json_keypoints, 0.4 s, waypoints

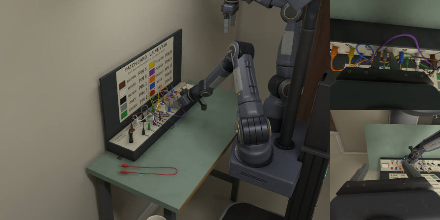R 393 -309 463, -1 0 -100, -10 100 0, 100. L 569 -82 79, 76 -1 -65, 1 100 0, 24. Base. Camera -249 1397 1110, 43 -73 -53, -86 -51 0
{"right": {"points": [393.8, -308.9, 583.2, 398.8, -368.3, 463.0, 387.1, -248.8, 463.4]}, "left": {"points": [477.5, -81.0, 157.5, 568.9, -60.3, 79.3, 568.4, -104.3, 79.4]}, "base": [0.0, 0.0, 0.000]}

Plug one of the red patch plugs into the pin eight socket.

{"right": {"points": [393.3, -309.1, 583.1, 398.3, -368.5, 463.0, 386.7, -249.0, 463.3]}, "left": {"points": [432.3, -66.2, 244.6, 517.1, -54.5, 156.6, 508.3, -105.6, 156.5]}, "base": [0.1, 0.0, 0.000]}
